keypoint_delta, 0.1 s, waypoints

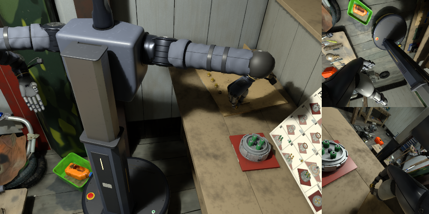R 342 891 956, 0 100 1, -88 0 -47, 1, tips 15 34 124, 16 56 125, 7 45 63, -10 42 56, -22 42 51. L -581 886 992, 59 9 -80, 10 -99 -4, 96, tips 15 12 123, 21 -106 124, 4 -106 125, -13 -107 122, -28 -104 102. Base. Camera 1798, 0 69 73, 100 1 0

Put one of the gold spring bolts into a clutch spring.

R510490430494500501506500499t501510497i502489496m500500500r500500500l501499501 L501500500499501500501501501 B500500501
